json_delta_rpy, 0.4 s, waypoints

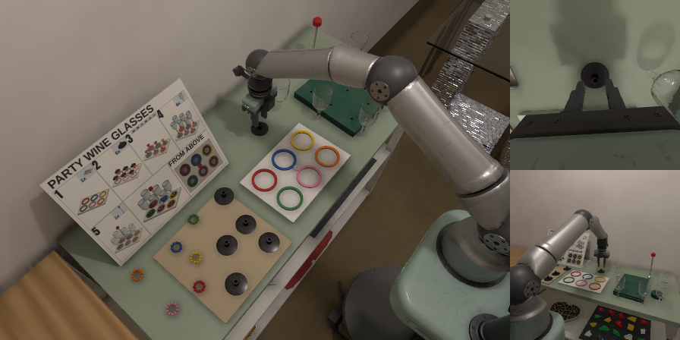R 718 -17 53, 0 0 -100, 3 -100 0, 34. Camera 232 568 976, 35 -40 -85, -76 -65 -1

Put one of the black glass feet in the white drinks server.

{"arm": {"position": {"x": -0.8, "y": 0.5, "z": -33.7}}}
